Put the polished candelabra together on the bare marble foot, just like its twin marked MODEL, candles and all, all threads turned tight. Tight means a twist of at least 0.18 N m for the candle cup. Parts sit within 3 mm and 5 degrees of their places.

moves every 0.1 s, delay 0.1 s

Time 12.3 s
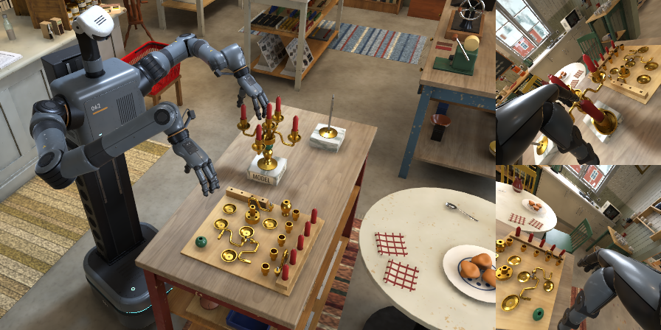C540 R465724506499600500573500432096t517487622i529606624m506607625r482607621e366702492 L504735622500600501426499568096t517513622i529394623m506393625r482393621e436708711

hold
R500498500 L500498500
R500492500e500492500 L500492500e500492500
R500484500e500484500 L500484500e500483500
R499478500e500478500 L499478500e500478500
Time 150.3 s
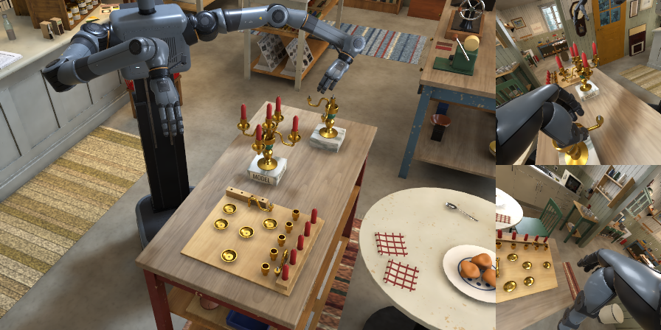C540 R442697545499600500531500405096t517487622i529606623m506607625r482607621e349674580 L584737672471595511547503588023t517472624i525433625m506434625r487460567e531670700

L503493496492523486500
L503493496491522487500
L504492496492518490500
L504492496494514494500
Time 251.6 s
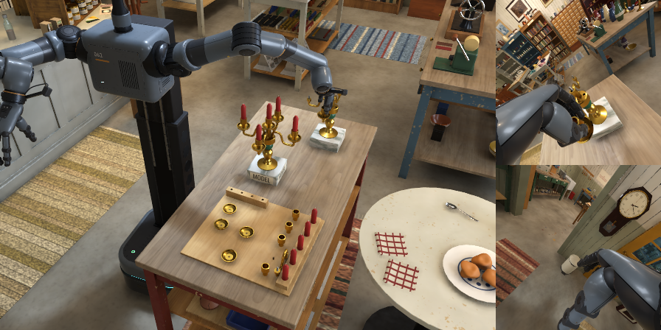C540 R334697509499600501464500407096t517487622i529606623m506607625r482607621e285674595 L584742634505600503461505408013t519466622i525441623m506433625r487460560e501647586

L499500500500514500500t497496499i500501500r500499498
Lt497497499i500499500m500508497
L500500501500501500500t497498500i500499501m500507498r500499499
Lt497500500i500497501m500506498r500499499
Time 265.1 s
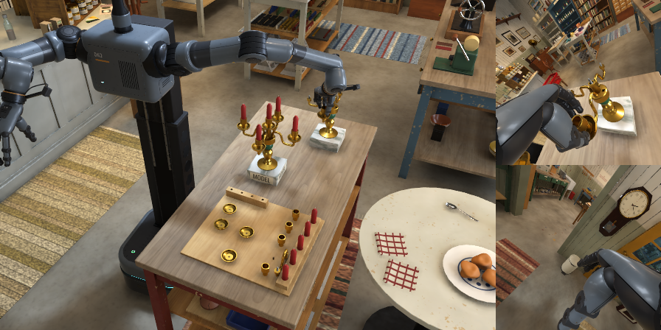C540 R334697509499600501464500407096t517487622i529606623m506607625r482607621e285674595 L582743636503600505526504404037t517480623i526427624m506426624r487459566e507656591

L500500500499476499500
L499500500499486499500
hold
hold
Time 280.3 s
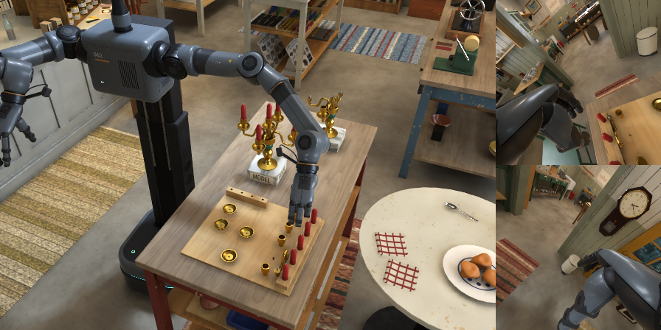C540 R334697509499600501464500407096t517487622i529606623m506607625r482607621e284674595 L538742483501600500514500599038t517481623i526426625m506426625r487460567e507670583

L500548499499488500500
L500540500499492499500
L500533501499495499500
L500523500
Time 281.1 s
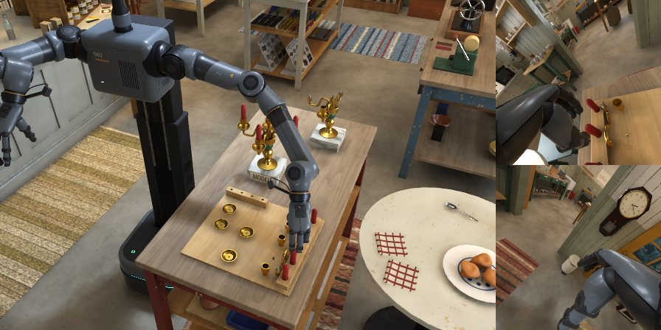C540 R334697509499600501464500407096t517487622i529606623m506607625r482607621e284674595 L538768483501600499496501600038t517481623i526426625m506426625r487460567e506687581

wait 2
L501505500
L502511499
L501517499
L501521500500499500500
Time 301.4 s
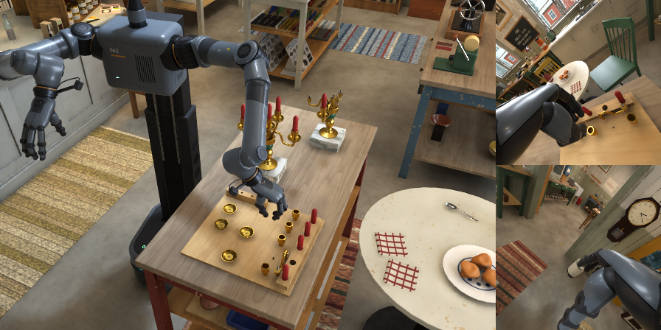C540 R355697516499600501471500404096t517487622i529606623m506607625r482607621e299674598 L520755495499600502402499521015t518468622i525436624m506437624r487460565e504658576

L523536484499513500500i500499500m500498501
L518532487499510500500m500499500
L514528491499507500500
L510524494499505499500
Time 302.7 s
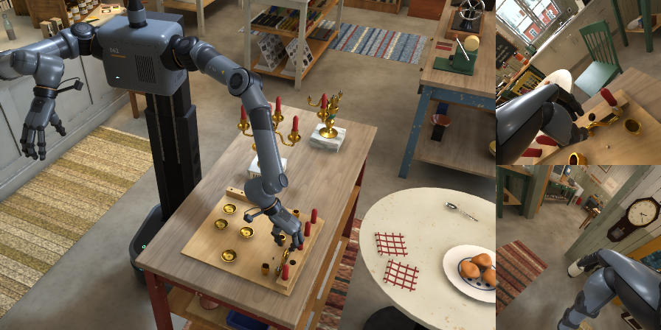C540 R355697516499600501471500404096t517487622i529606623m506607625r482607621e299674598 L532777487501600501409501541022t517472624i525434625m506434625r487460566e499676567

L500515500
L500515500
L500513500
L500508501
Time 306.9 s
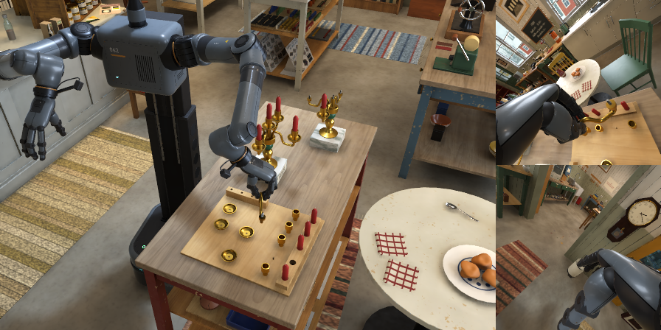C540 R355697515499600501471500404096t517487622i529606623m506607625r482607621e299674598 L511728493499600504400499502004t517463623i524443625m506444624r487458557e502652575

B496500512
B491500526
R503499502 L503500503 B486499541
L505500504499499501500 B482499552
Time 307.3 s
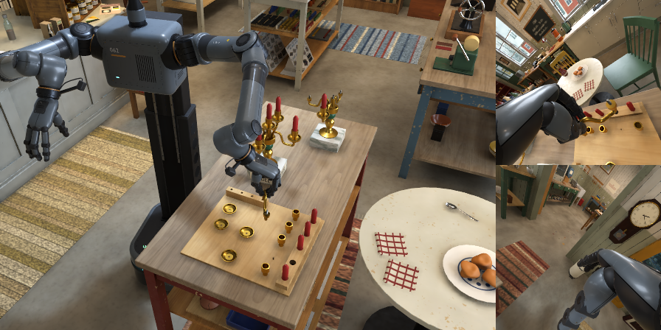C540 R360698515500600501474501403096t517487622i529606623m506607625r482607621e302674596 L516728498499600505400499499004t517463623i524443625m506444624r487458557e505652580

L505499504 B479499561
R502498502 B476499566
L499498502 B475498571
R498500501 B474498573
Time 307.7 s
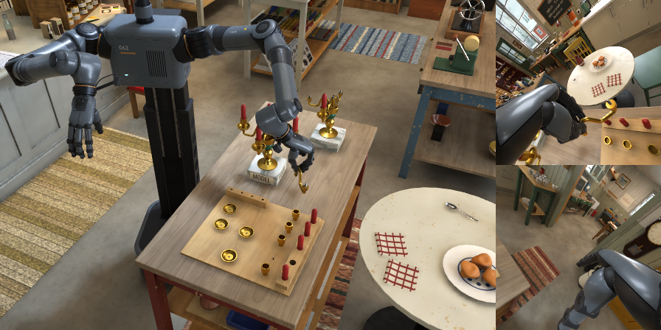C540 R390697519499600501492501400096t517487622i529606623m506607625r482607621e317674587 L547729531497600504402498480004t517463623i524443625m506444624r487458557e520652609

B474498572
B475498568
B477499563
B480499555
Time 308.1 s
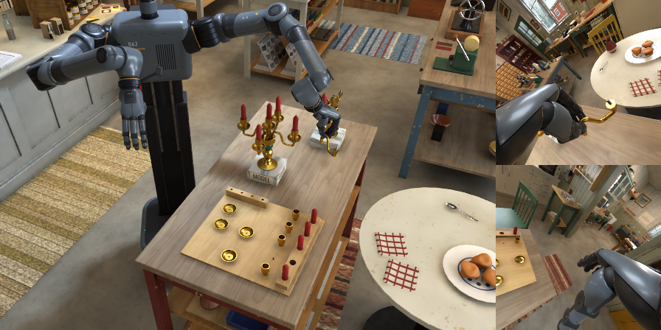C540 R423697530499600500515500401096t517487622i529606623m506607625r482607621e337674580 L574728577497600503409498459004t517463623i524443625m506444624r487458557e530652647

L498499498 B484499545
B488499535
R498500497 L498500496501500499500 B492500522
R498500497
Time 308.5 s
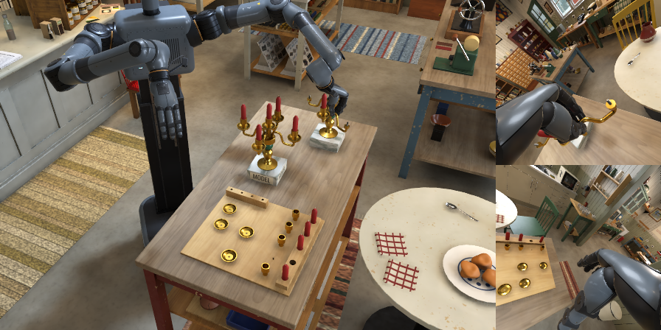C540 R443697542499600500529500404096t517487622i529606623m506607625r482607621e351674579 L585728610496600502416498446004t517463623i524443625m506444624r487458557e532652673

R497501497 L499500496
hold
hold
hold
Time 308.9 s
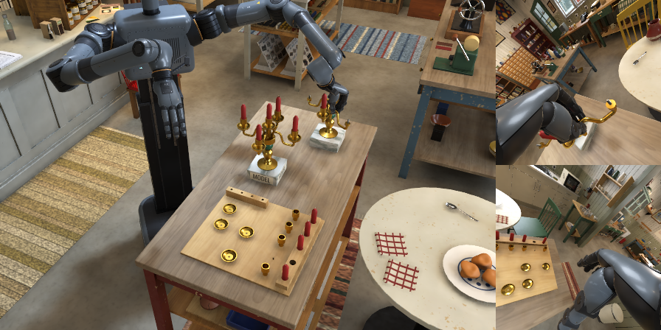C540 R444697542499600500530500405096t517487622i529606623m506607625r482607621e352674579 L586728612497600503417499445004t517463623i524443625m506444624r487458557e532652674

L500499503
R501499502
hold
hold
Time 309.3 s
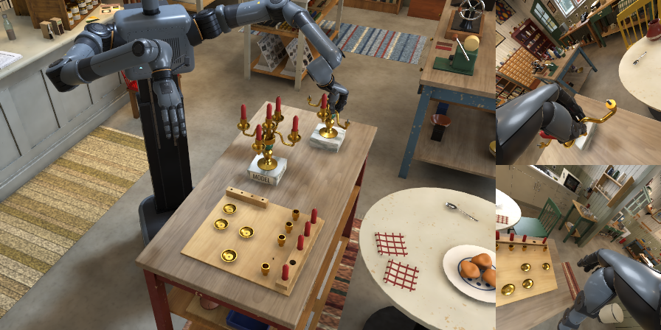C540 R445697543499600500530500405096t517487622i529606623m506607625r482607621e352674579 L586728612497600503417499445004t517463623i524443625m506444624r487458557e532652674

hold
L502500507500499500500
L505500515500498500500m500507497r500499500
L508500525500495499500
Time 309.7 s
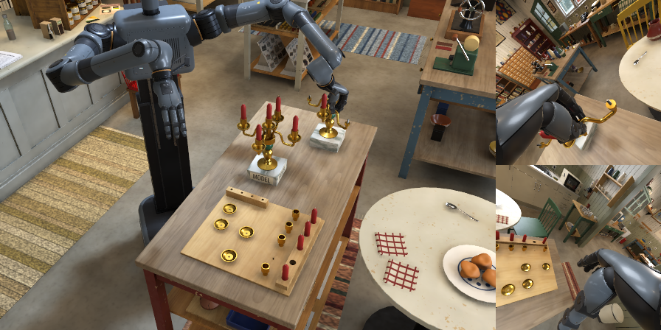C540 R445697542499600500530501405096t517487622i529606623m506607625r482607621e352674579 L586728613497600503417499444004t517463623i524443625m506444624r487458557e532652675

L510500533499492498500
L513502542499488497500
L515503548500485497500
L516505549500485497500
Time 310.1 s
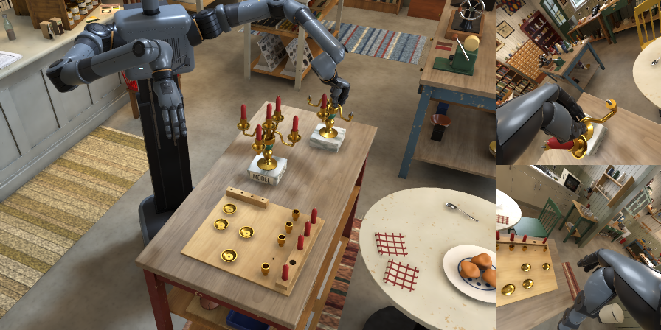C540 R445697542499600500530500405096t517487622i529606623m506607625r482607621e352674579 L591729627499600502424501434004t517463623i524443625m506444624r486457557e533653684

L515506546500486497500
L512508540500488497500
L510510533501490497500
L508511525501492498500
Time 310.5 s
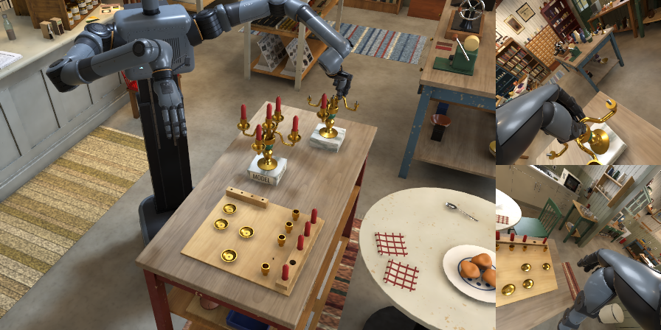C540 R445697543499600500530500405096t517487622i529606623m506607625r482607621e352674579 L598732647503600501440503420004t517463623i524443625m506444624r486457557e533654694

L506512518500494499500
L503511511
L501508505
L500505502
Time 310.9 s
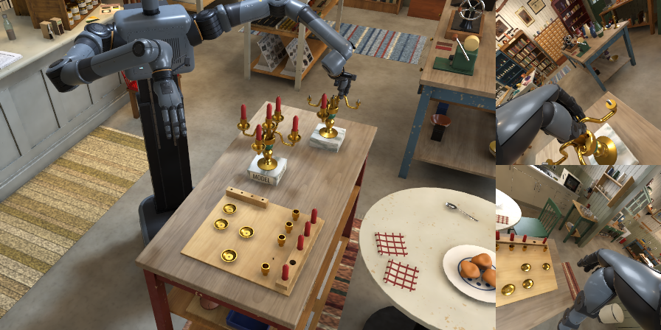C540 R445697542499600500530500405096t517487622i529606623m506607625r482607621e352674579 L602737655505600502448504415004t517463623i524443625m506444624r486457557e533655695

hold
hold
hold
hold
L500500500501499501500
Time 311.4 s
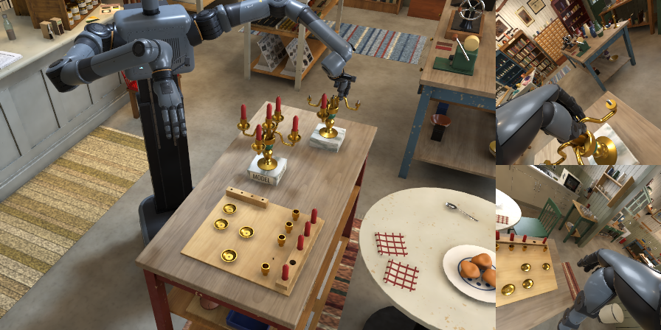C540 R445697542499600500530500405096t517487622i529606623m506607625r482607621e352674579 L602739656505600502447505415004t517463623i524443625m506444624r486457557e533656694

L500502500502498502500
L498504500502499502500
L498504501
L498503501
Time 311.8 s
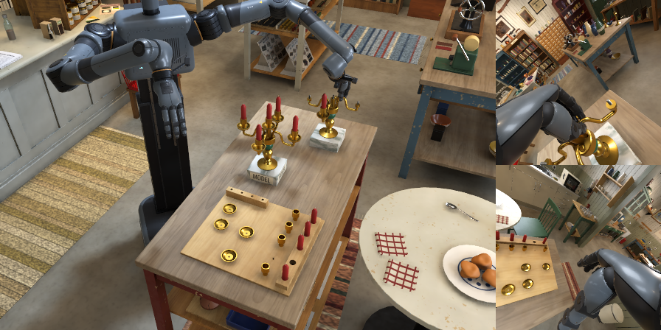C540 R445697542499600500530500405096t517487622i529606623m506607625r482607621e352674579 L601740656502600505449505414004t517463623i524443625m506444624r486457557e533656692

hold
hold
hold
hold
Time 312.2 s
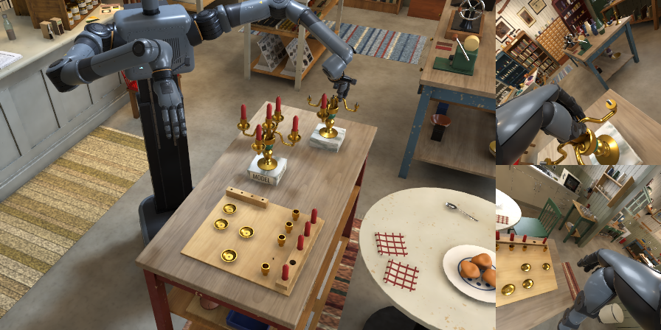C540 R445697543499600500530500405096t517487622i529606623m506607625r482607621e352674579 L601741656502600505449505414004t517463623i524443625m506444624r486457557e534656692

L500500499
L500501500
L500502500
hold
L499501500
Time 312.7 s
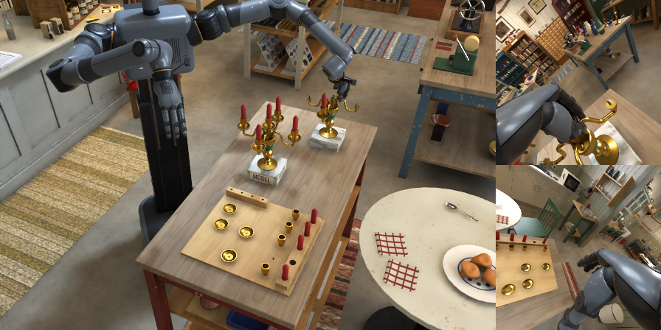C540 R445697542499600500530500405096t517487622i529606623m506607625r482607621e352674579 L601741656502600505449505414004t517463623i524443625m506444624r486457557e534656692

hold
hold
L499500500
hold
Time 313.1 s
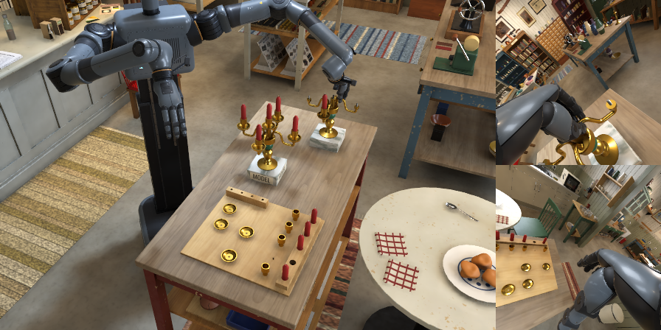C540 R445697542499600500530500405096t517487622i529606623m506607625r482607621e352674579 L601742656502600505449505414004t517463623i524443625m506444624r486457557e534657692

hold
L500501500
hold
L500501500
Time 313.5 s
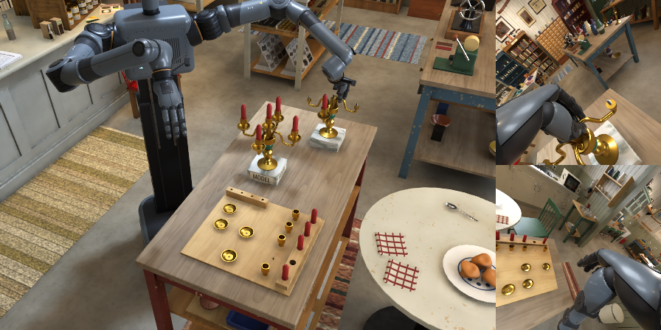C540 R445697542499600500530500405096t517487622i529606623m506607625r482607621e352674579 L601742656502600505449505414004t517463623i524443625m506444624r486457557e534657692

Lt502484494i499512495
hold
L499501500
hold
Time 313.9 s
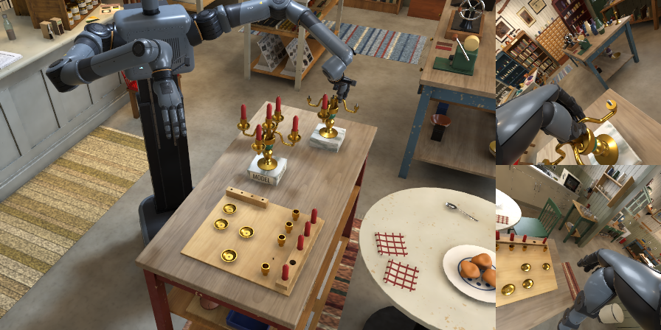C540 R445697542499600500530500405096t517487622i529606623m506607625r482607621e352674579 L601742656502600505449505414003t517464623i524444625m506444624r486457557e534657691

hold
hold
hold
L501500501499498500500
L501499501499496500500
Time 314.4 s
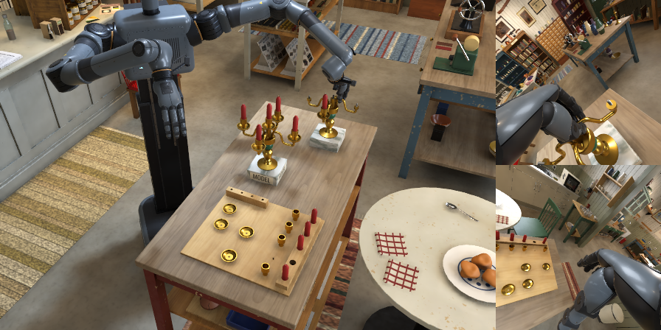C540 R445697542499600500530500405096t517487622i529606623m506607625r482607621e352674579 L601742656502600505449505414004t517464623i524444624m506444624r486457557e534657692

L500499500
hold
hold
L499500500
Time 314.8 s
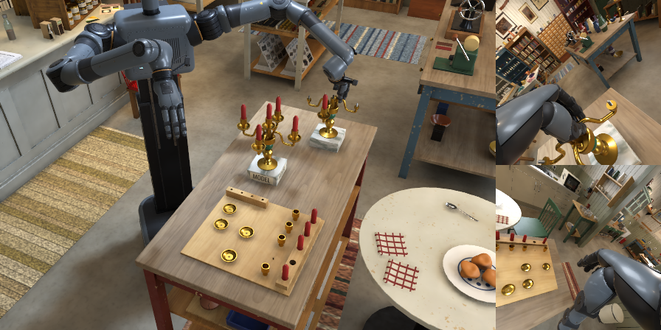C540 R445697542499600500530500405096t517487622i529606623m506607625r482607621e352674579 L601742656502600504451505413004t517464623i524444624m506444624r486457557e534657691

hold
L500500501
L501500501
hold
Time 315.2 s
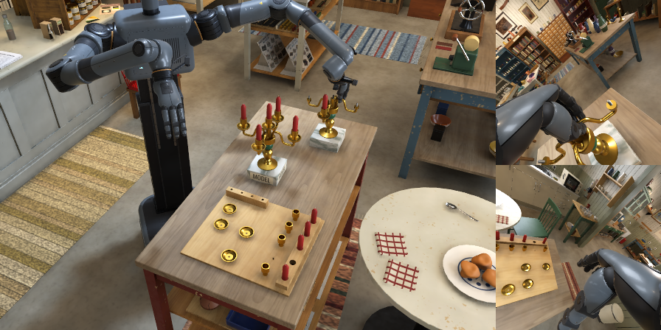C540 R445697542499600500530500405096t517487622i529606623m506607625r482607621e352674579 L601742656502600504451505413004t517464623i524444624m506444624r486457557e534657691

L500500499
hold
hold
L499500500
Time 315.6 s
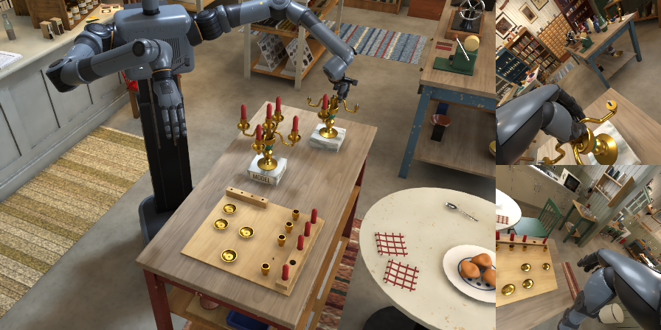C540 R445697542499600500530500405096t517487622i529606623m506607625r482607621e352674579 L601742656502600504451505413004t517464623i524444624m506444624r486457557e534657691

hold
L500501501
hold
hold
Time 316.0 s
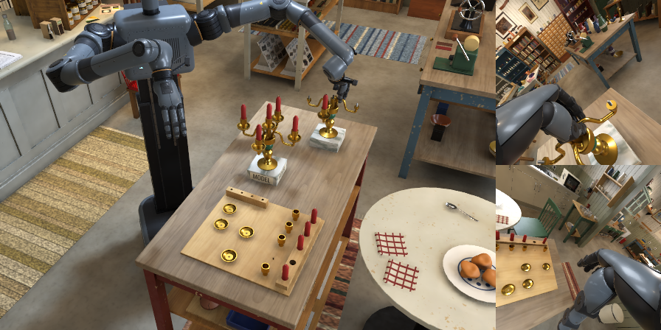C540 R445697542499600500530500405096t517487622i529606623m506607625r482607621e352674579 L601742656502600504451505413004t517464623i524444624m506444624r486457557e534657691

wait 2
L500498501499499499500
L501495501498498499500
L501495500
hold
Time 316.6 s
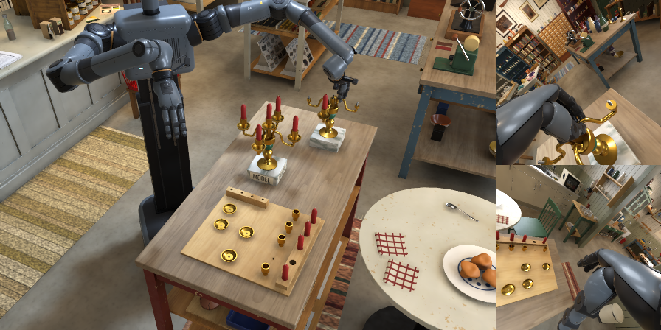C540 R445697542499600500530500405096t517487622i529606623m506607625r482607621e352674579 L601741656503600503453504412004t517464623i524444624m506444624r486457557e534657692

hold
hold
L499499500501499500500
L499499500502499500500
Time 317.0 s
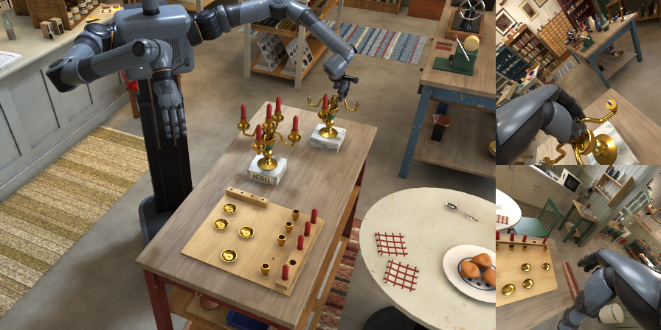C540 R445697542499600500530500405096t517487622i529606623m506607625r482607621e352674579 L601741656503600502453503412004t517464623i524444624m506444624r486457557e534656692

L500499499502499500500
hold
hold
hold
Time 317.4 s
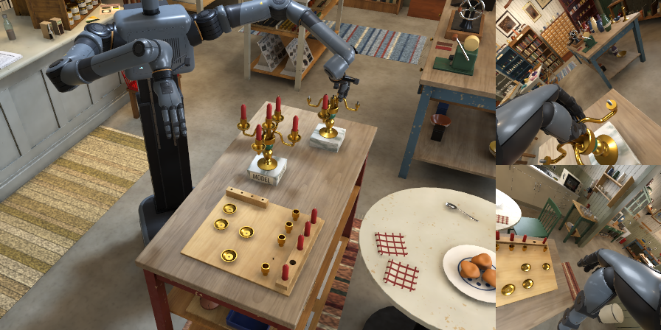C540 R445697542499600500530500405096t517487622i529606623m506607625r482607621e352674579 L601740656503600505454505411004t517464623i524444624m506444624r486457557e534657690

hold
hold
L499500501500501501500
L499500502
L499500502
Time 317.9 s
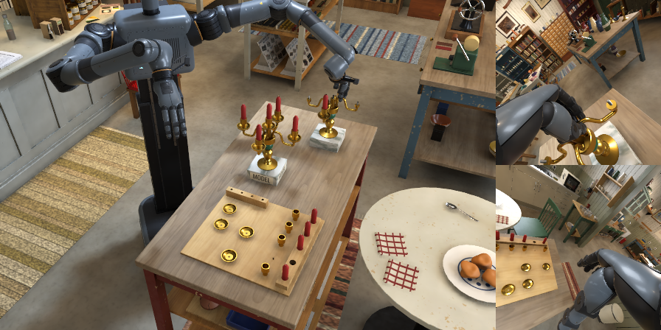C540 R445697542499600500530500405096t517487622i529606623m506607625r482607621e352674579 L601741656502600505454505412004t517464623i524444624m506444624r486457557e534657691

hold
hold
hold
L500500499
L500501498499501500500
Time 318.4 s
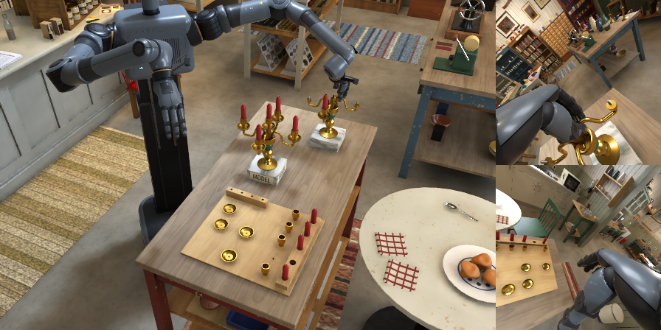C540 R445697542499600500530500405096t517487622i529606623m506607625r482607621e352674579 L601741657502600505454505412004t517464623i524444624m506444624r486457557e534657691

hold
L499501500500500500500
L499501500
L499501500
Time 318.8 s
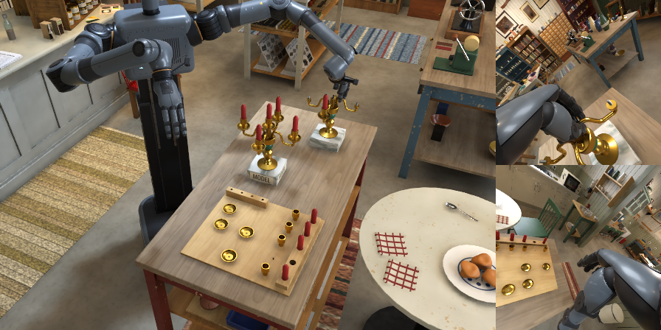C540 R445697543499600500530500405096t517487622i529606623m506607625r482607621e352674579 L601741656502600504453505412004t517464623i524444624m506444624r486457557e534657691

hold
L500500501
L500500501
hold
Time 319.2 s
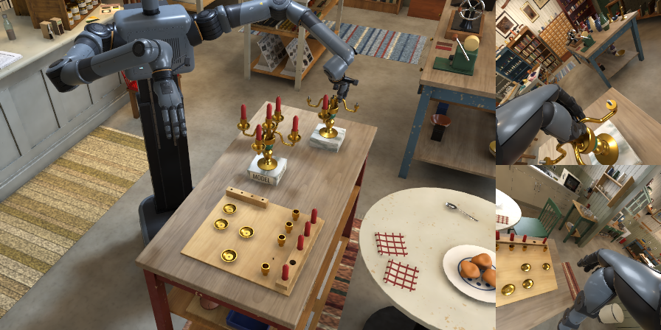C540 R445697542499600500530500405096t517487622i529606623m506607625r482607621e352674579 L601742656502600504453505412004t517464623i524444624m506444624r486457557e534657691

L499501500
hold
hold
L500501499
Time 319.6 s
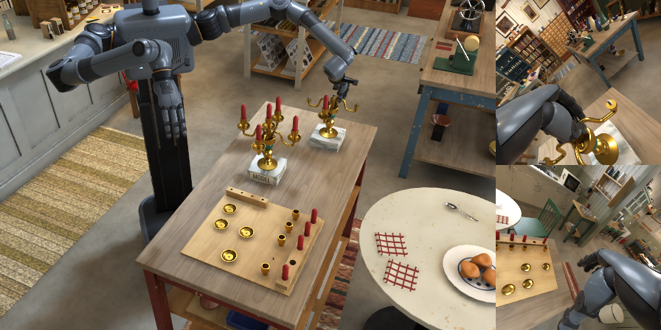C540 R445697542499600500530500405096t517487622i529606623m506607625r482607621e352674579 L601742656502600504453505412004t517464623i524444624m506444624r486457557e534657691

hold
L500501501
hold
hold
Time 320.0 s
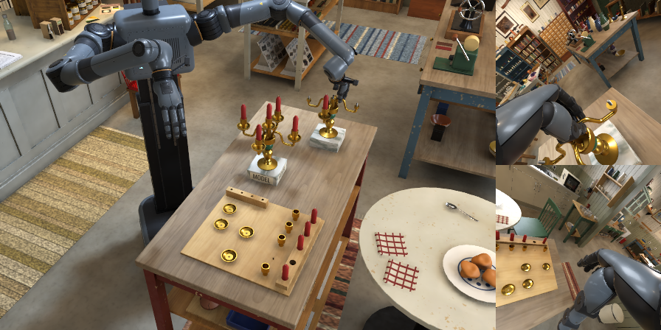C540 R445697542499600500530500405096t517487622i529606623m506607625r482607621e352674579 L601742656502600504453505412004t517464623i524444624m506444624r486457557e534657691

hold
hold
L499501500
hold
L500502500
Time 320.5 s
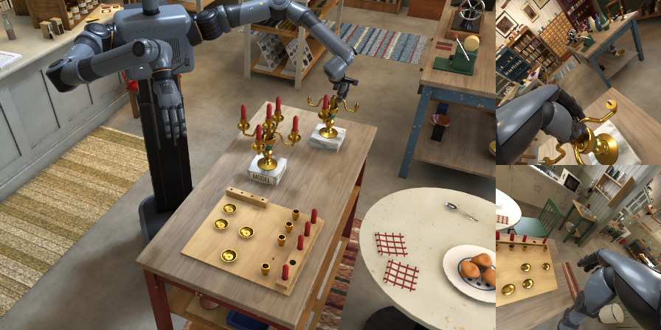C540 R445697542499600500530500405096t517487622i529606623m506607625r482607621e352674579 L601742656502600504453505412003t517464623i524444624m506444624r486457557e534657691

hold
hold
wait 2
L500500500
L500499500499500501500
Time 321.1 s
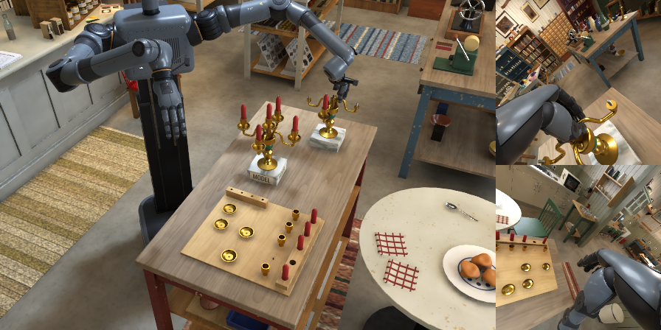C540 R445697542499600500530500405096t517487622i529606623m506607625r482607621e352674579 L601742656502600504453505412003t517464623i524444624m506444624r486457557e534657690

hold
L500500500
L499500500
hold
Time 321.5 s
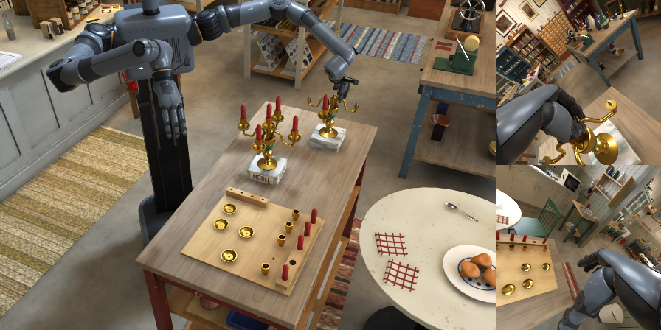C540 R445697543499600500530500405096t517487622i529606623m506607625r482607621e352674579 L601742656501600504453503412004t517464623i524444624m506444624r486457557e534657691

hold
L500501501
hold
hold
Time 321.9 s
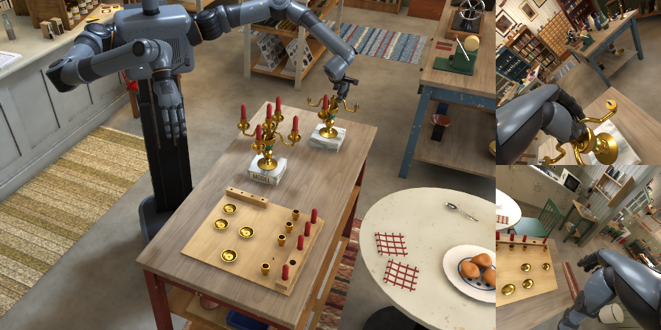C540 R445697542499600500530500405096t517487622i529606623m506607625r482607621e352674579 L601742656501600504453503412004t517464623i524444624m506444624r486457557e534657691

L500500500
L500501499
hold
hold
hold
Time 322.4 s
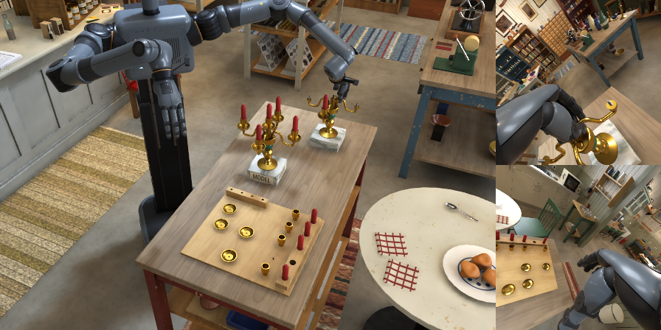C540 R445697542499600500530500405096t517487622i529606623m506607625r482607621e352674579 L601742656501600504453504412004t517464623i524444624m506444624r486457557e534657691

L499501501
L500501501
L500501500
hold
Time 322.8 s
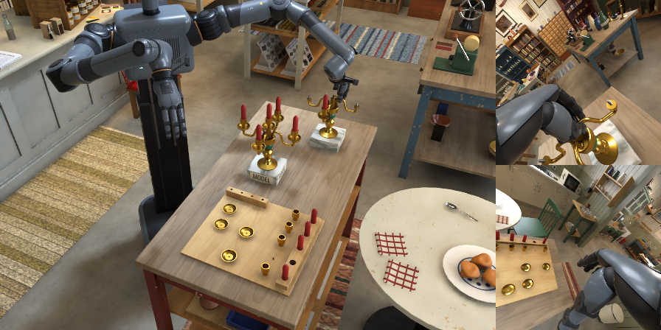C540 R445697542499600500530500405096t517487622i529606623m506607625r482607621e352674579 L601742656501600504453503412004t517464623i524444624m506444624r486457557e534657691

hold
hold
L500498500499500499500
L500495500499501499500
L500495500
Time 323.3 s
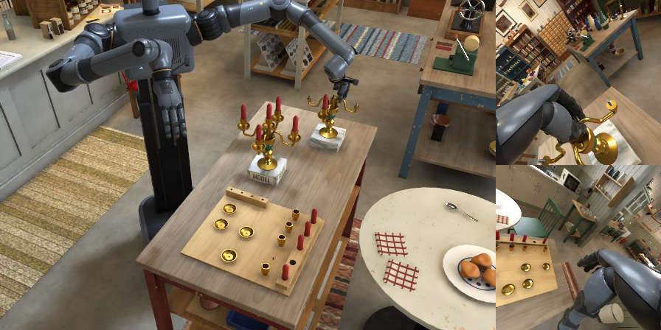C540 R445697542499600500530500405096t517487622i529606623m506607625r482607621e352674579 L601742656501600503453503412004t517464623i524444624m506444624r486457557e534657691

hold
hold
hold
L499500499501499500500
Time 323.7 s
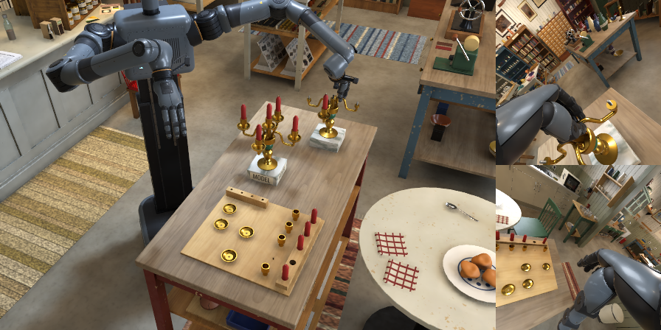C540 R445697542499600500530500405096t517487622i529606623m506607625r482607621e352674579 L601741656502600503452503412004t517464623i524444624m506444624r486457557e534657692

hold
L500501500501499499500
L500501501
L500501501
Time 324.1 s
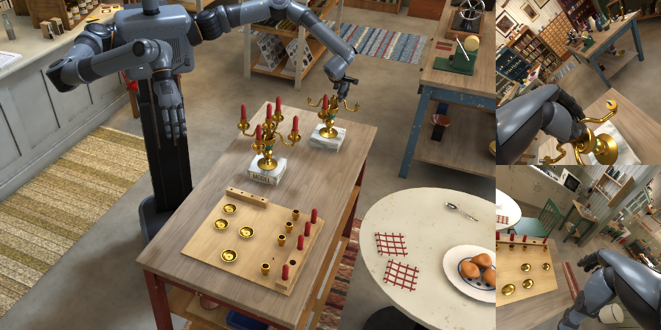C540 R445697542499600500530500405096t517487622i529606623m506607625r482607621e352674579 L601741656502600504454505412004t517464623i524444624m506444624r486457557e534657691

hold
L499500500
L499501500
L499501500
